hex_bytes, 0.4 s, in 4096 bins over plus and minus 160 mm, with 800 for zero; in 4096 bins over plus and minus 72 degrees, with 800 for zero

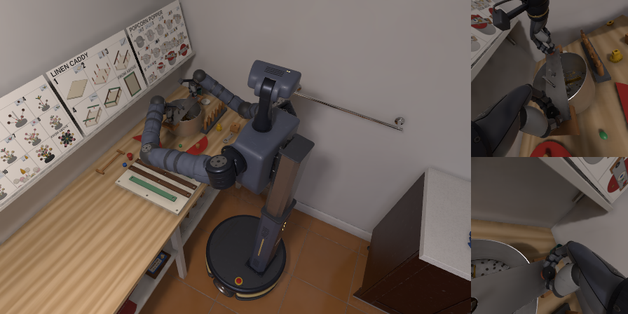R -185 1092 1455, 0 100 0, -35 0 94, 19, tips 5 30 123, 24 61 124, 7 65 125, -11 43 56, -22 42 51. L -292 1092 1221, 0 100 1, -8 1 -100, 17, tips 27 -32 123, 22 -67 126, 5 -61 124, -10 -43 56, -22 -42 51. Base. Camera 2090, 5 75 66, 100 -7 0

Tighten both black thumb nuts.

7FD7FD8047FC80074BB627676FC82982288E81E80C8AE82A8008008008008008007FC80F7FA8077FB74ABB484B8D583380174D8287F279081E800800800800800800800800800
